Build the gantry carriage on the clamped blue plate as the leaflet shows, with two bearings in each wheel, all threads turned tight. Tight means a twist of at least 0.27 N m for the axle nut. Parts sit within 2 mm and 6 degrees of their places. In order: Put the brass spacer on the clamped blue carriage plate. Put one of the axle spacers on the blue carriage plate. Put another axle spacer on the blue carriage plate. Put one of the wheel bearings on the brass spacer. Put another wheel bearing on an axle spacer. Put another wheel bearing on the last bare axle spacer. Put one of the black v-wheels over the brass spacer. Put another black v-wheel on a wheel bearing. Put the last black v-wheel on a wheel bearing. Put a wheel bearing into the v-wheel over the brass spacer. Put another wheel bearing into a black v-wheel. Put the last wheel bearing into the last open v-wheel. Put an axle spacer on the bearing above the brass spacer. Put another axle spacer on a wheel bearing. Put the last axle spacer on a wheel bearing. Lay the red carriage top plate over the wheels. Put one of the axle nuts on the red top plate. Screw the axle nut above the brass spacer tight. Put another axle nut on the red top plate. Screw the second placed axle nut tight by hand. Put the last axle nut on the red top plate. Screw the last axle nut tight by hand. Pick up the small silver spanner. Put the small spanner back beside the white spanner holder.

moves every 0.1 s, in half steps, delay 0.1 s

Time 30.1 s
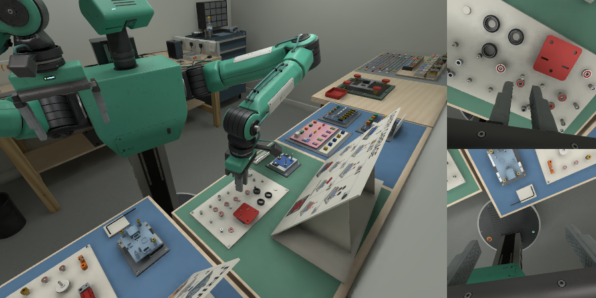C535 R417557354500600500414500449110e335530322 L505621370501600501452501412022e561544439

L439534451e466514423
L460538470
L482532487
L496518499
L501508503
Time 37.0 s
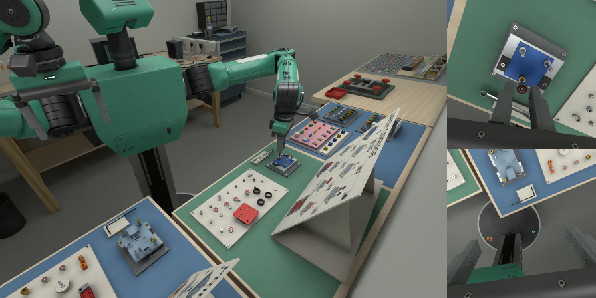C535 R417557354500600500414500449110e335530322 L546623418500600500452500412020e564566510

hold
hold
hold
L497498501
L496498499
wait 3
L499498502498500499489
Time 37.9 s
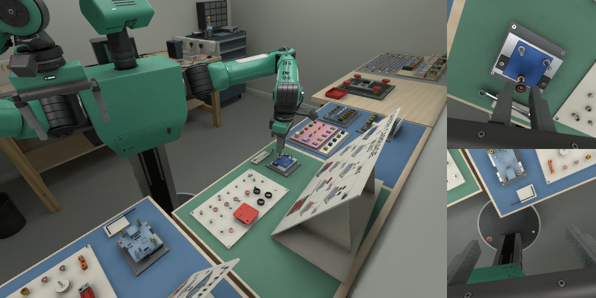C535 R417557354500600500414500449110e335530322 L546623418500600500452500412020e564566509

hold
L497498501
L497498501
L497502501
L499512502
L499520502
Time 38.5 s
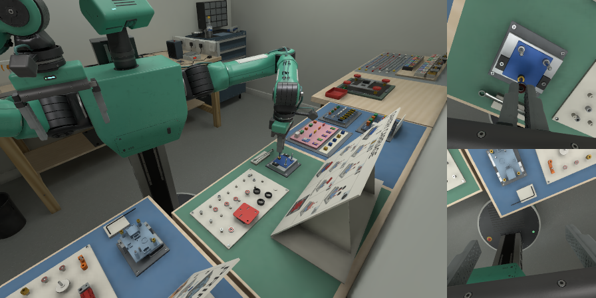C535 R417557354500600500414500449110e335530322 L546623418501600499452500412009e564567510

L499528502
L498538503
L499542502
L499538502
L499532504
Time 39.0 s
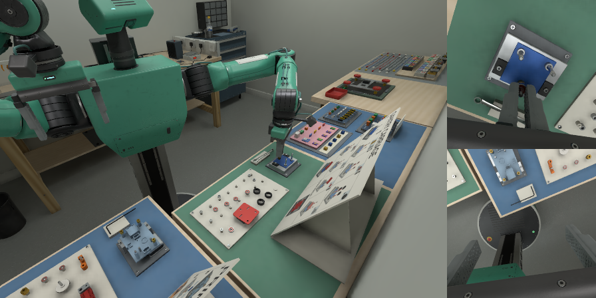C535 R417557354501600500414500449110e335530322 L546629418501600499452500412009e564567509

L499524504
L499512504
L499506504
hold
hold
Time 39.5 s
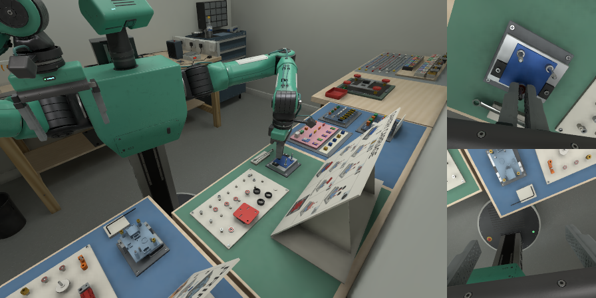C535 R417557354500600500414500449110e335530322 L546630418501600499452500413009e564568509

hold
hold
L498490503
L499474502
L495460497e501482491
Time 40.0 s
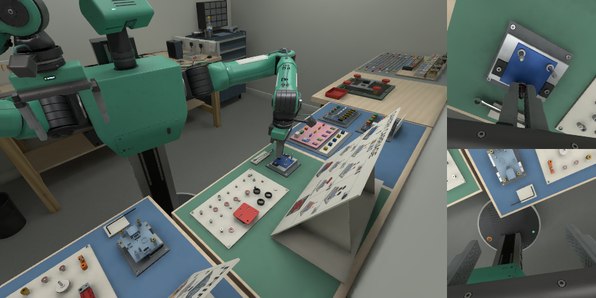C535 R417557354500600500414500449110e335530322 L546628418501600499452500412009e564568509

L484458489
L460468467
L437480444
L424494430
L418498426499500502500e514446381
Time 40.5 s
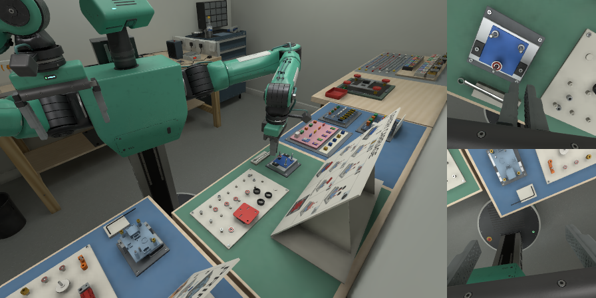C535 R417557354500600499414500449110e335530322 L536621409501600500452500412009e567560499

L413498425e506446375
L413498425e498454370
L413498425e491464369
L414500424499500502500e482470371
L416500425e473476374
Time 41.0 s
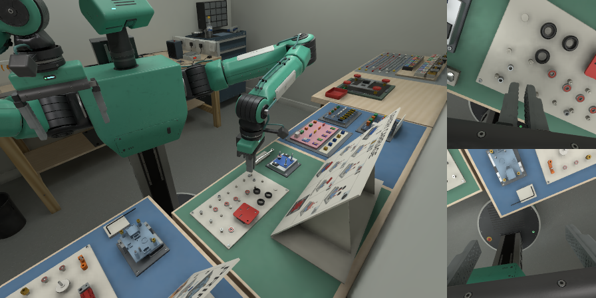C535 R417557354500600499414500449110e335530322 L511621387501600500452500412009e566545458

L415500426e465482378
L415506426e458488381
L420514430e455498389
L433528442e460510407
L449540458e468518427
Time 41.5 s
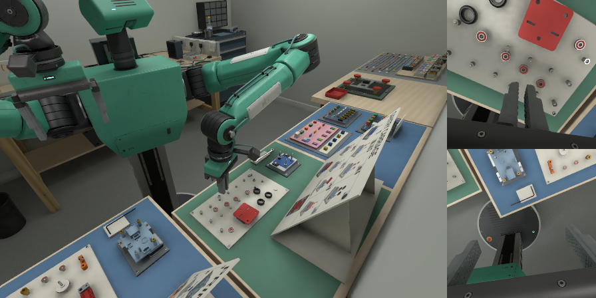C535 R417557354500600500414500449110e335530322 L492623369501600500452500412009e557542432

L472538478
L490528493
L499514502
hold
hold
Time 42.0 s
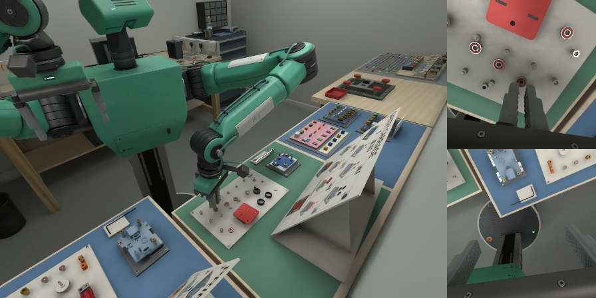C535 R417557354500600500414500449110e335530322 L486631364501600500452500412009e553546421

hold
hold
hold
L502498501
L503498502
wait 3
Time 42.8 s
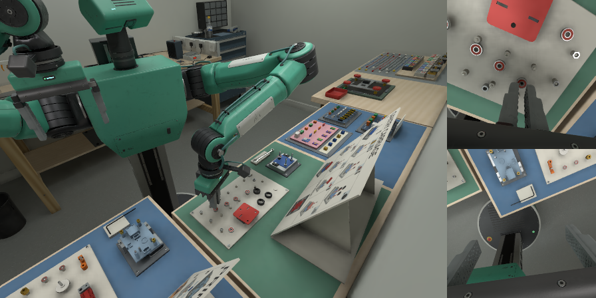C535 R417557354501600500414500449110e335530322 L487631364501600500452500412009e553546421

L499502502500500500513
L499506502
L499512502
L501518503
L501520503
L501518503
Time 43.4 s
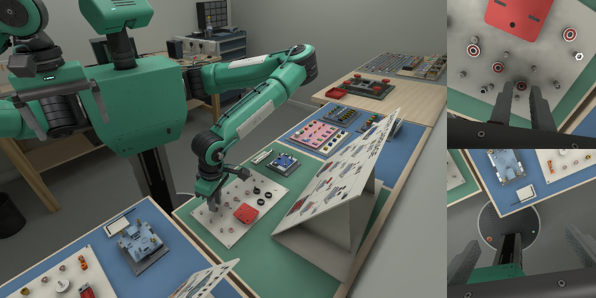C535 R417557354501600500414500449110e335530322 L487634364501600500452500412022e553548420

L499512502
hold
hold
hold
L501498503500500500478
hold
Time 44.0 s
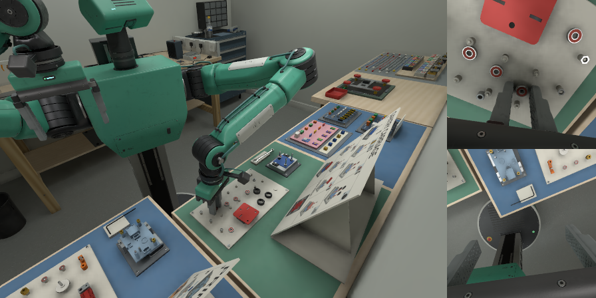C535 R417557354501600500414500449110e335530322 L487637364501600500452500412022e553549420

hold
hold
L499490502
L499476502
L507458507
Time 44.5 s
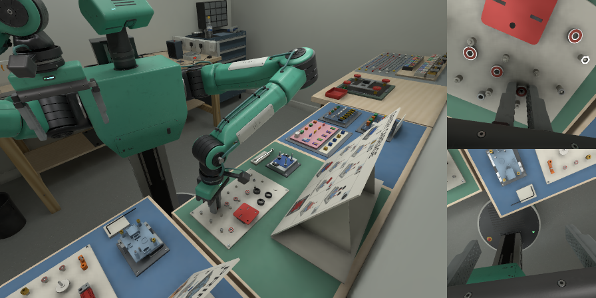C535 R417557354501600500414500449110e335530322 L487636364501600500452500412014e553549420

L520444516e512470535
L542442531e524470560
L565450547e537484584
L581464559e545496604
L588478566e541506609
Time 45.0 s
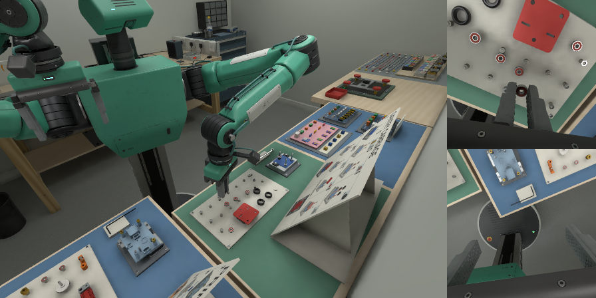C535 R417557354501600500414500449110e335530322 L498622372500600499452499412014e561543440

L588490566e538514614
L588496566e529522610
L588496566e524528614
L590498567e516532611
L590498567e508536608
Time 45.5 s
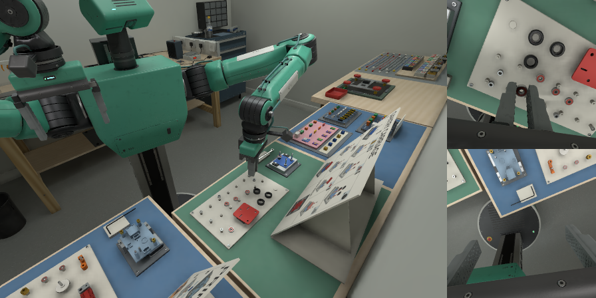C535 R417557354501600500414500449110e335530322 L522620390500600499452499412014e568549472

L588498566e500534605
L588500566
L589498564
L582500561
L572500555
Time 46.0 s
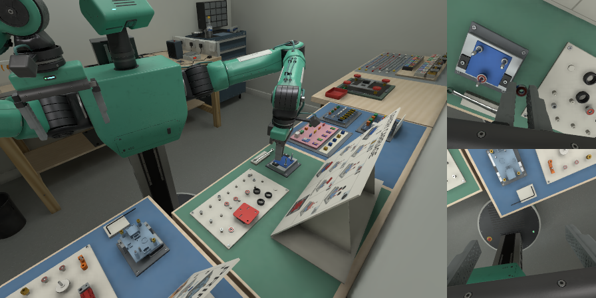C535 R417557354500600500414500449110e335530322 L546620407499600499452499412014e566561500

L555504540
L530510523
L513510509
hold
L499498502
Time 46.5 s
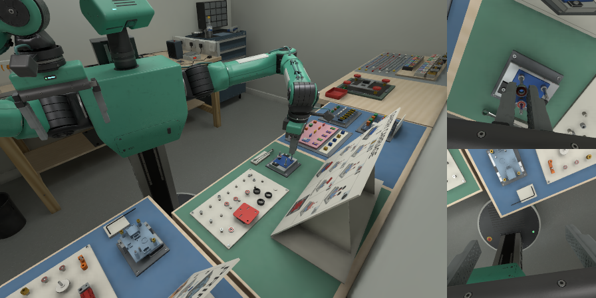C535 R417557354500600500414500449110e335530322 L557622415499600499452499412014e564565507

hold
hold
hold
L496498499
L494498498
hold
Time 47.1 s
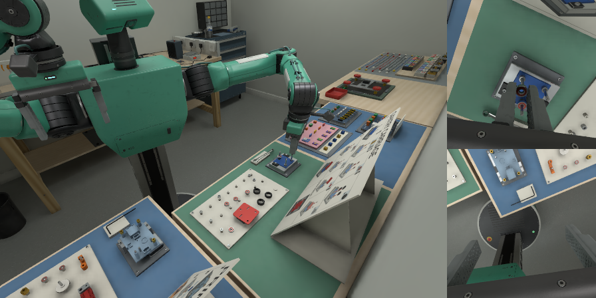C535 R417557354500600500414500449110e335530322 L557622415500600500452499412014e564565507

hold
hold
L497500501
L497504501
L497508501
L499510502
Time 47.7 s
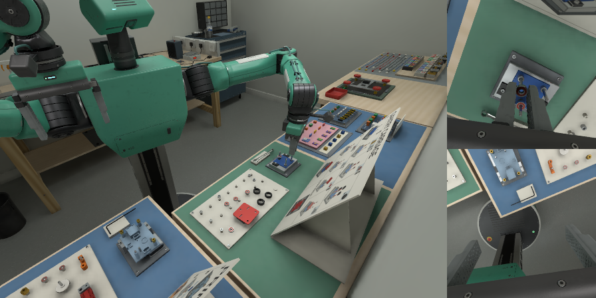C535 R417557354500600500414500449110e335530322 L556623414500600500452499412014e565565507

L499508502
L497508501
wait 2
L497508501500500500500
hold
L498506503500500500510
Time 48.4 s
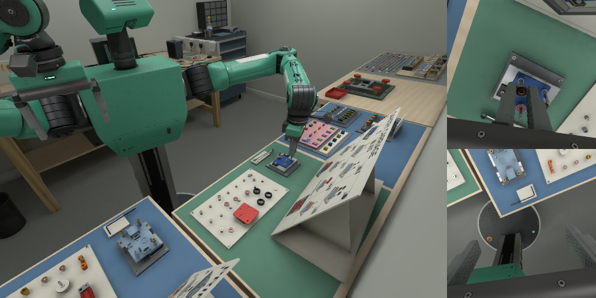C535 R417557354500600500414500449110e335530322 L556624414500600499452500412014e565566507

L498506503500500500506
L497506501
hold
L497496501
L499490502
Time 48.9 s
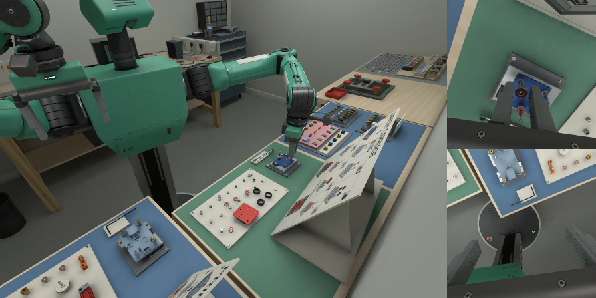C535 R417557354500600500414500449110e335530322 L556626414500600500452500412020e565566507

L499486502
L497484501
L497486501
hold
L499496502
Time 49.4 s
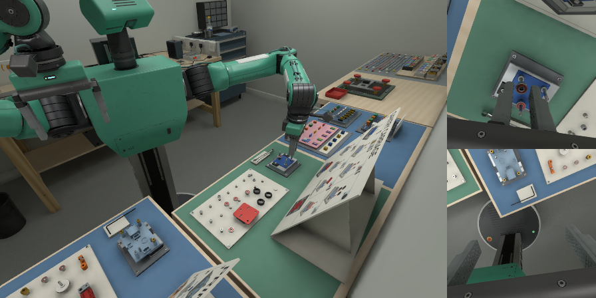C535 R417557354500600500414500449110e335530322 L556623414500600499452500412020e565566507

hold
hold
L497498501500500500489
hold
hold
hold
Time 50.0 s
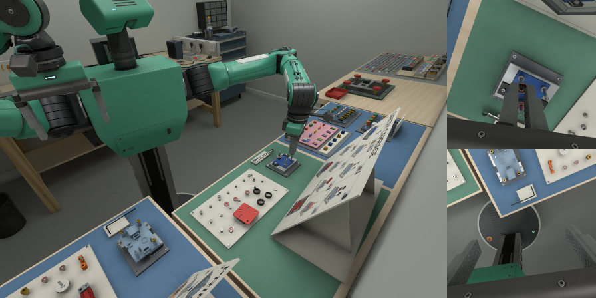C535 R417557354500600500414500449110e335530322 L556623415500600500452500412009e564566507

hold
L497506501
L497516501
L499522502e501494496
L499536502
L499546502
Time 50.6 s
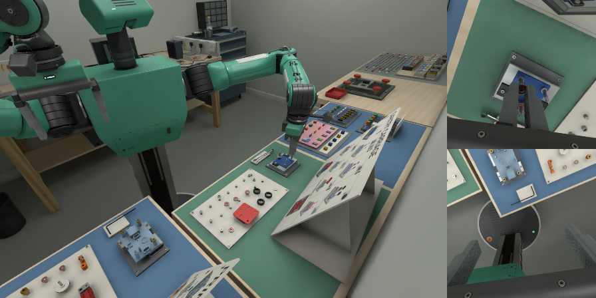C535 R417557355501600499414500449110e335530322 L556624414501600499452499412009e565565507

L499552502
L499548502
L498536503
L499518504
L499508504
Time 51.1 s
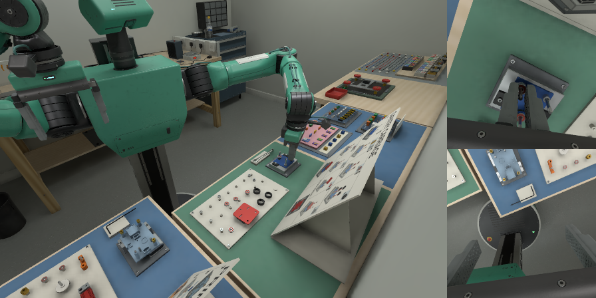C535 R417557354501600500414500449110e335530322 L556630414501600499452500412009e565565506

L498506503
hold
hold
hold
L499490502
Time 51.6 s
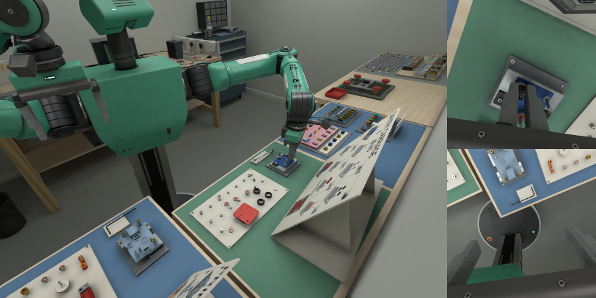C535 R417557354500600500414500449110e335530322 L556630414500600499452500412009e565566507

L499476502
L494462498
L484456491
L462468474
L439480455
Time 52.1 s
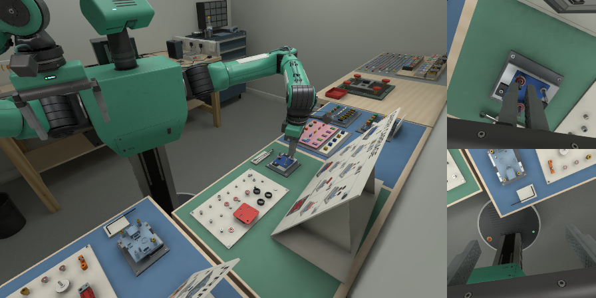C535 R417556355500600499414500449110e335530322 L554622413500600499452499412009e566563504

L422492444e517456419
L412496437e514450405
L411498436e510454398
L410500437e505462391
L411500436e498464387
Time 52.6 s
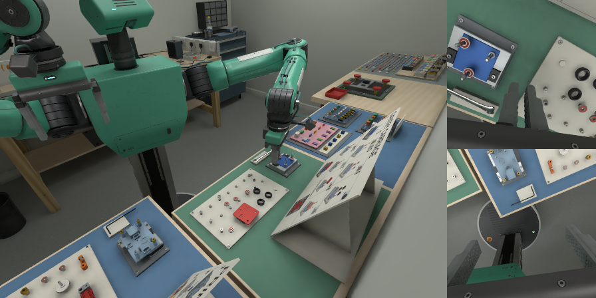C535 R417557354500600500414500449110e335530322 L533621397501600500452500412009e569551478

L411498436e491468387
L411498436e484472387
L411500436499500502500e476478384
L411508436e472486386
L416518442e467492392
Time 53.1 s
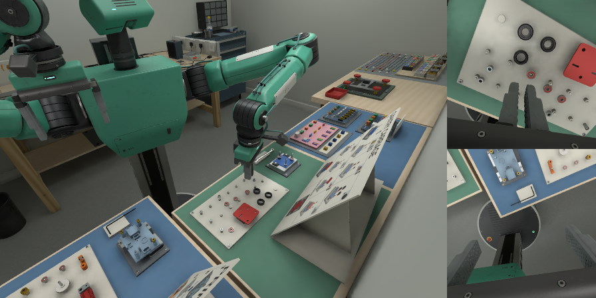C535 R417557354500600500414500449110e335530322 L509621379501600500452501412009e563544446

L431530452e469504408
L449538465e476514430
L473536483
L491524496
L499512502
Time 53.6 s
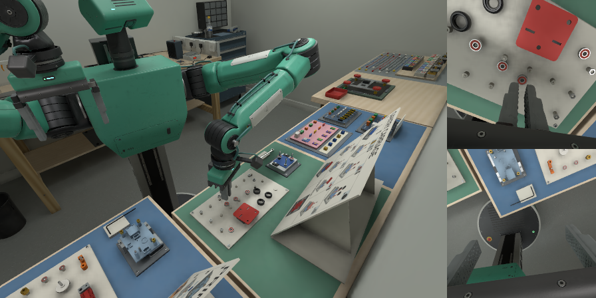C535 R417557354500600500414500449110e335530322 L495629369501600500452501412009e558545430

hold
hold
hold
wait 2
L502500504
hold
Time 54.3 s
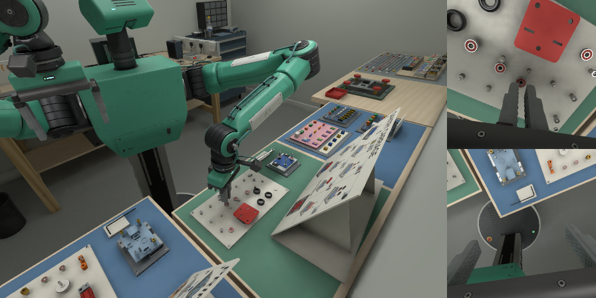C535 R417557354501600500414500449110e335530322 L495631369501600500452500412009e558546430

hold
hold
L499502502500500500513
L499506502
L499512502
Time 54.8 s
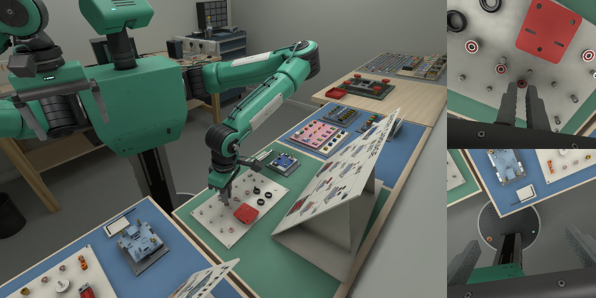C535 R417557354501600500414500449110e335530322 L495632369501600500452500412022e558547430

L499516502
L499520502
L501520503
L501512503
hold
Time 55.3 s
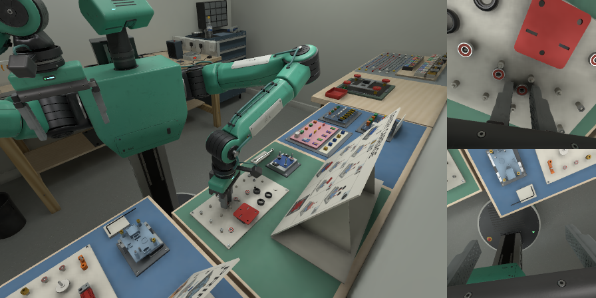C535 R417557354500600500414500449110e335530322 L495637369500600500452500412022e558549429

hold
L499498502500500500478
hold
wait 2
L501496503
L499486502
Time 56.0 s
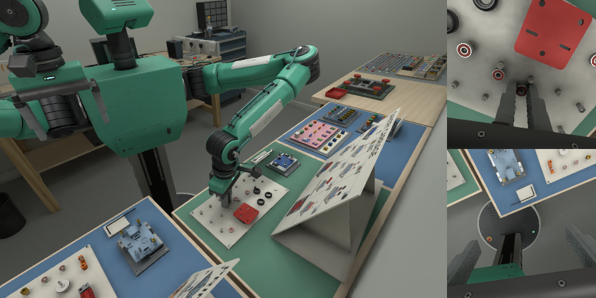C535 R417557354500600500414500449110e335530322 L495637369500600500452500412014e558550429

L501470503
L509454508e504474522
L522442518e510468541
L543444532
L563454546
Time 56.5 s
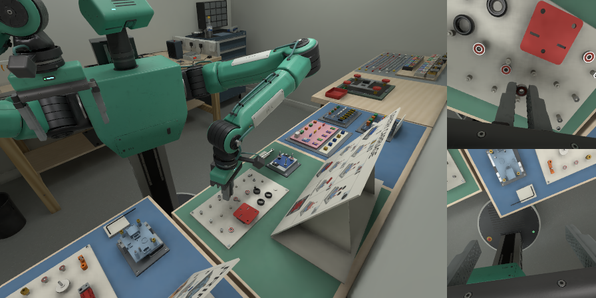C535 R417557354501600500414500449110e335530322 L498628371500600500452500412014e559545434

L576470555500500500500
L583482560e529512605
L583490562e524516606
L582494561e517522602
L582498561e511528597
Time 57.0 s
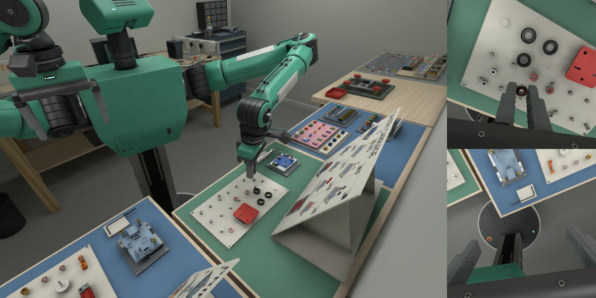C535 R417557354501600500414500449110e335530322 L520620387500600499452499412014e568548468

L584498561e505532598
L584500561e500534595
L580498560
L568500552
L556504541
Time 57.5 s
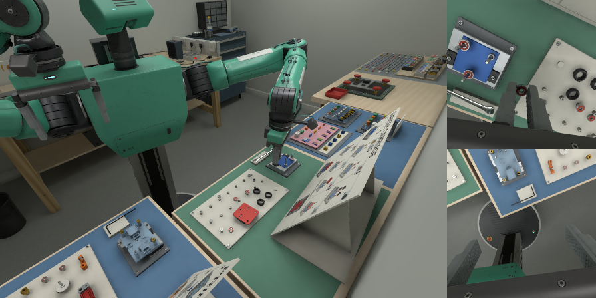C535 R417557354501600500414500449110e335530322 L541620401499600499452499412014e568556490

L535508527
L517510514
L505506506
L499502502
hold
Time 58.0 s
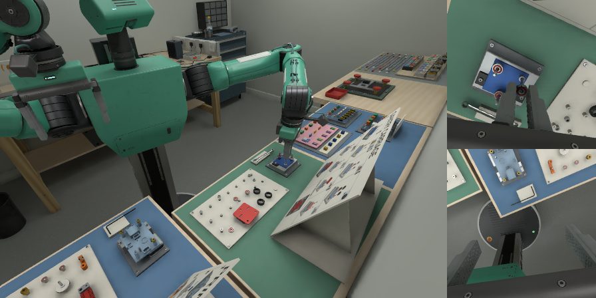C535 R417557354500600500414500449110e335530322 L550622408500600500452499412014e567561499

hold
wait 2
L496496499
hold
L496498499
hold
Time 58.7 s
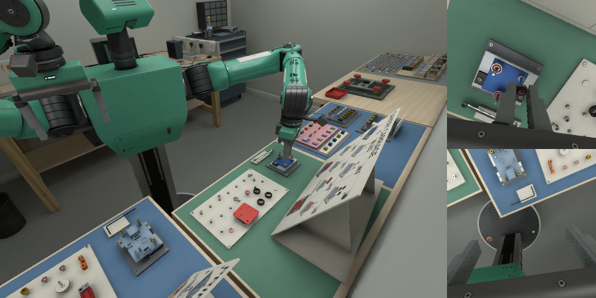C535 R417557354500600500414500449110e335530322 L549622408500600500452499412014e567561499

hold
hold
L499502502
L499506502
L499508502
L497508501
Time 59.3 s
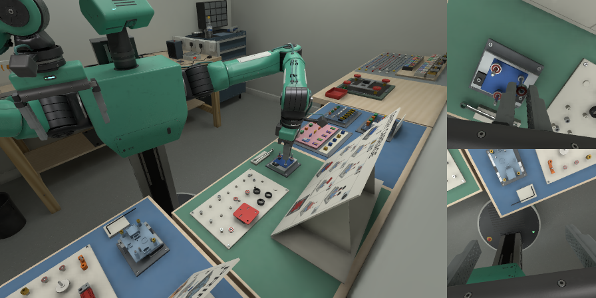C535 R417557354500600500414500449110e335530322 L549624408500600500452499412014e567561499

L497508501
L497508501
L497508501
L497506501500500500500
hold
hold
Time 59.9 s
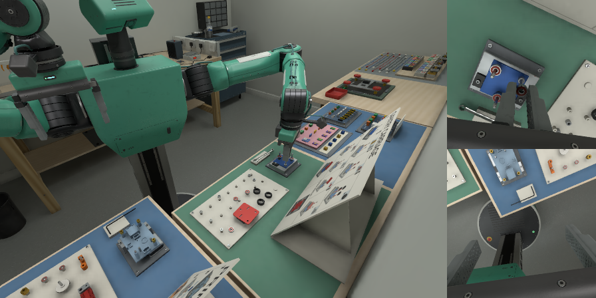C535 R417557354500600500414500449110e335530322 L549624408500600499452500412014e567561499

L497506501500500500510
L497506501500500500506
hold
hold
L498494503
L499488502
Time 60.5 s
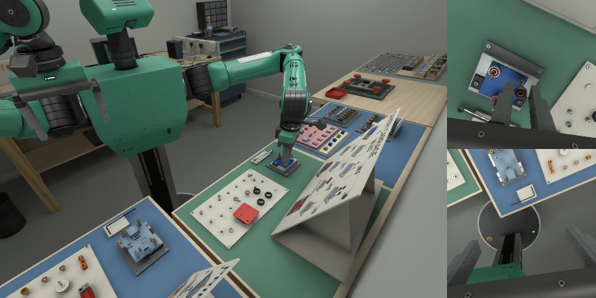C535 R417557354500600500414500449110e335530322 L549625407500600500452500412020e567561499

L497486501
L497486501
L499488502
hold
hold
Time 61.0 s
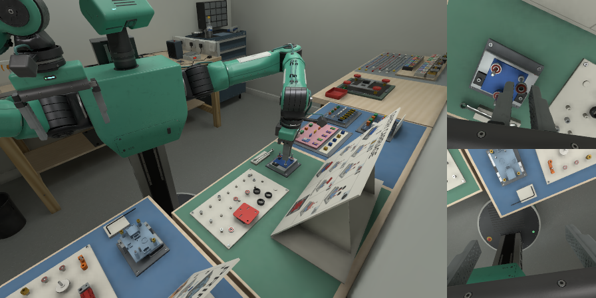C535 R417557354500600500414500449110e335530322 L549623408500600500452500412020e567561499

hold
L498498499500500500489
hold
L497498501
hold
L499502502
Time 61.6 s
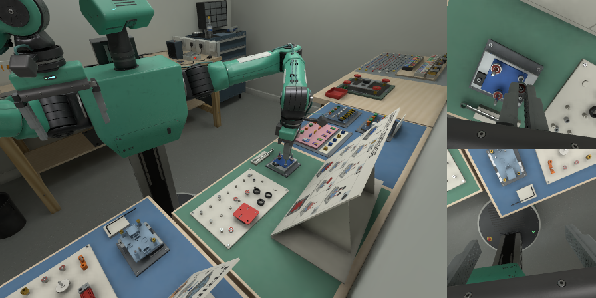C535 R417557354500600500414500449110e335530322 L549623407500600500452500412009e567561499

L499510502
L497520501
L497528501e502498494
L499540502
L498546503
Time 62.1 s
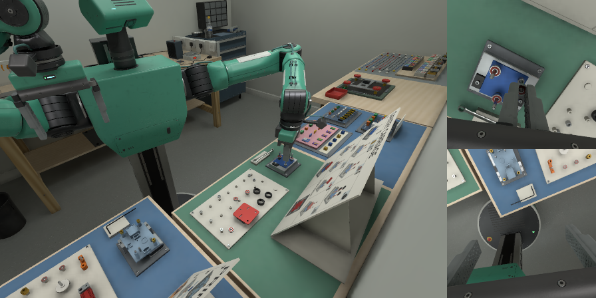C535 R417557355501600499414500449110e335530322 L549625407501600499452500412009e567561498

L498546503
L498538503
L498522503
L498512503
L498506503
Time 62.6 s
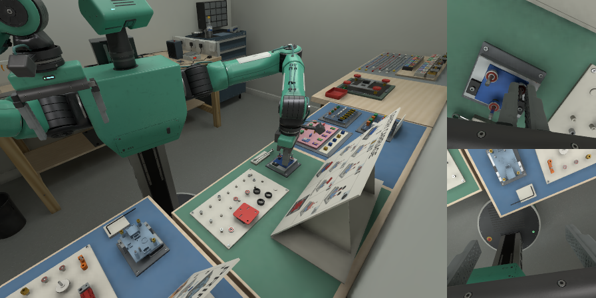C535 R417557354501600499414500449110e335530322 L549630407501600499452500412009e567562498

hold
hold
hold
hold
L498492503
L499478502
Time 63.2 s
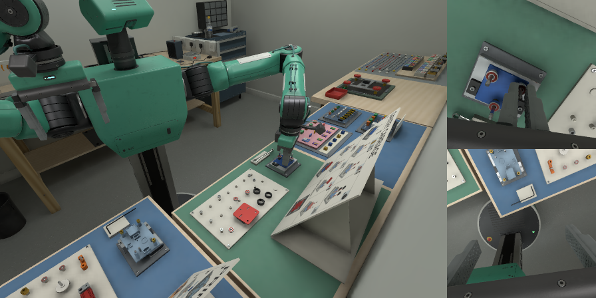C535 R417557354500600500414500449110e335530322 L549630407500600499452500412009e567562498

L497462498
L490458493500496500500
L476466471500492500500e506472463
L462478447500486500500e509458431
L447492429500482500500
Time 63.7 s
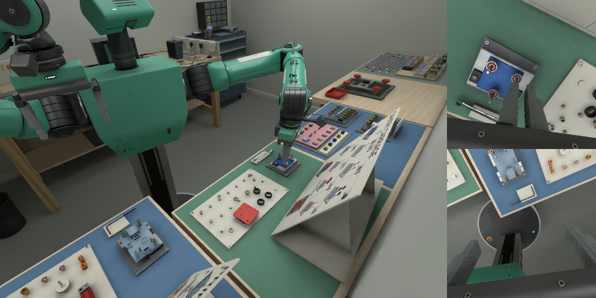C535 R417556355500600499414500449110e335530322 L547622405500600499455499411009e567559495

L441498420500478500500
L438498418500476500500
L438500418497476501500e493468391
L439508419497478501500e487474392
L443518424500478500500e485486395
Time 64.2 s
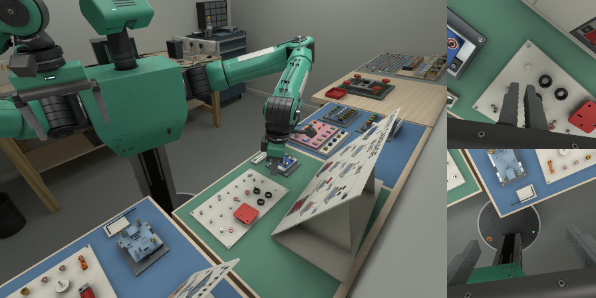C535 R417557354500600499414500449110e335530322 L531621381500600500476500403009e567547461

L454532439500478500500e486500415
L470540460497482501500e489510439
L485536483497488501500
L495524497499492502500
L499512502
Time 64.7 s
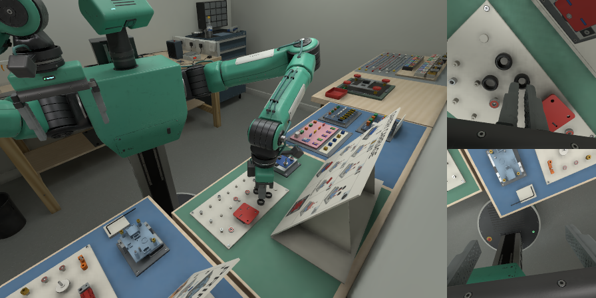C535 R417557354500600500414500449110e335530322 L522629369501600500492500400009e565548447

hold
hold
hold
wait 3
L501498503
hold
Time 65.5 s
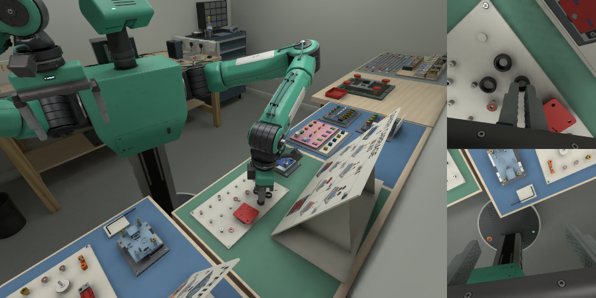C535 R417557354500600500414500449110e335530322 L522631369500600499493499400009e565549447

hold
hold
L499498502500500500521
hold
hold
hold
